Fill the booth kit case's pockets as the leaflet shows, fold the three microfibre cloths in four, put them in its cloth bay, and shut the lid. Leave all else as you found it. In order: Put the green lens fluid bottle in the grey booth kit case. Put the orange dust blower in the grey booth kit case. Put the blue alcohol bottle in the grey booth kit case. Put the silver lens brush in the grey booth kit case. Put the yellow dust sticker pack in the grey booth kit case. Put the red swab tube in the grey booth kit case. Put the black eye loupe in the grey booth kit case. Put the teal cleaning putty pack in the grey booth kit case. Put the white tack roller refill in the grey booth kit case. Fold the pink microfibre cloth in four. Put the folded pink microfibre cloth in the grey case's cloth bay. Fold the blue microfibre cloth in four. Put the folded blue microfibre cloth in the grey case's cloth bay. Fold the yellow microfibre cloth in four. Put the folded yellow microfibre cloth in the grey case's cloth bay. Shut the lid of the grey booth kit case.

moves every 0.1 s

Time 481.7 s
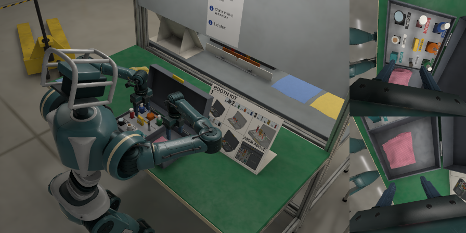C541 R503786550500600500573500569066e536727483 L461786592500600500572500569066e390729616

L500500500500499500500
hold
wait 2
B500501500
B500503500
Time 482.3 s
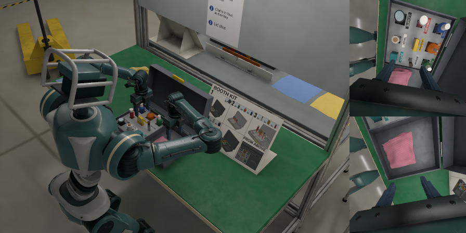C541 R503786550500600500572500569066e536727483 L461786592500600500572500570066e389729616

R499500500 B500506500
B500508499
B500509499
B500511499
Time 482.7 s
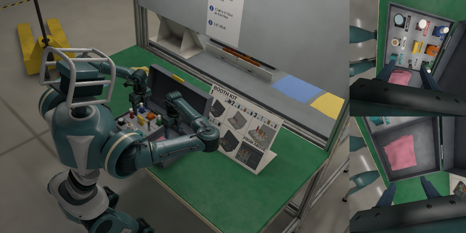C541 R501786551500600500572500569066e534727485 L459786593500600500572500569066e388729619

B500513500
B500514499
B500516499
B500518499
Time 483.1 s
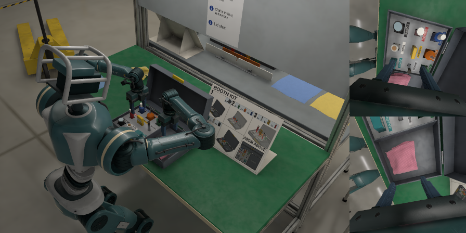C541 R497786555500600500573500569066e530727488 L455786598500600500572500569066e384729623

B500520499
B500521499
B500523499
B501524499
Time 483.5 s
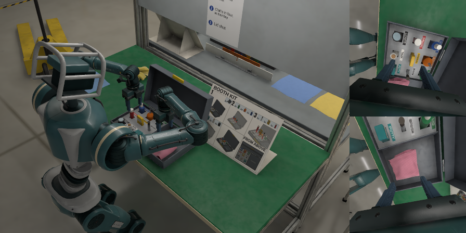C541 R490786561500600500573500569066e523727494 L449786603500600500572500569066e377729629

B501526498
B500527498
B500529498
L500500500 B500530499
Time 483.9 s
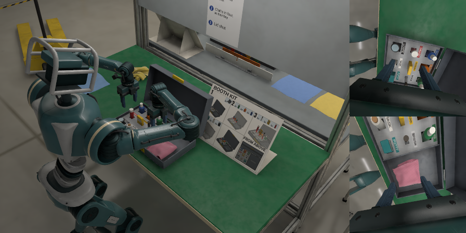C541 R482786568500600500573500568066e515727501 L441786611500600500573500569066e370729636

B500532498
B500533498
R500500500 B500534498
B500535498
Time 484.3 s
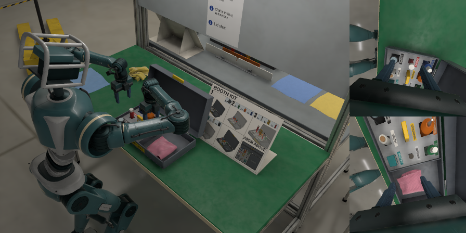C541 R473786577500600500573500568066e505727510 L432786620500600500573500568066e361729646

B501536498
B501537498
B500538498
B500539498
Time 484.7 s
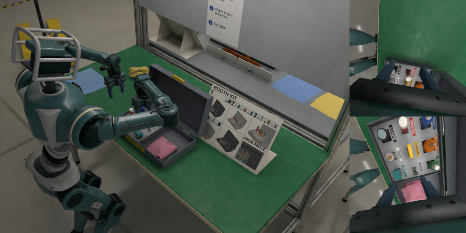C541 R462786588500600500574501567066e494727520 L421786631500600500573500568066e350729657

B500539498
B501540498
B500541497
B500541497
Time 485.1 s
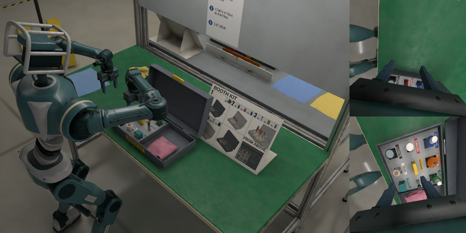C541 R450786599500600500574501567066e482727531 L410786642500600500574500567066e339729669

B500541498
B501542498
B501543498
B500543497
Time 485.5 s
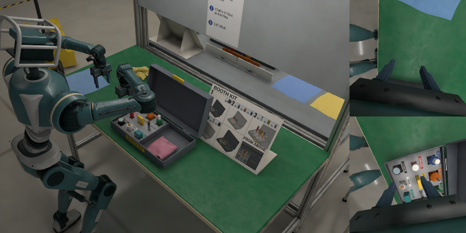C541 R438786611500600500575500566066e469727543 L398786654500600500574500567066e328729681

B500542497
B500542497
B501543498
B501543498
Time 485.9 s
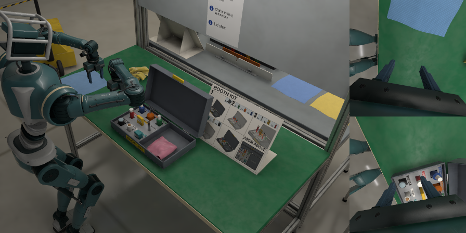C541 R426786622500600500575500566066e456727554 L386786666500600500575500566066e316729694

B500542498
B500542498
B500541497
B501541497
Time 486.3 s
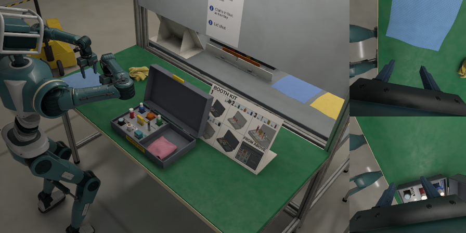C541 R416786633500600500576500565066e444727566 L376786677500600500575500566066e304729707

B500540498
B500540498
B500539498
B501539498
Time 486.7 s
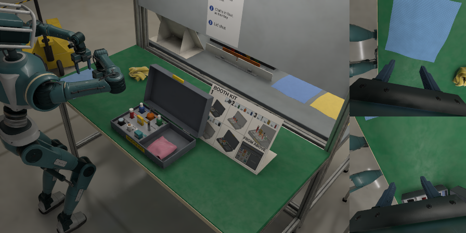C541 R403786646500600500576500565066e432727577 L363786690500600500576500565066e294729719

B500538498
B500537498
B500535498
B501534498
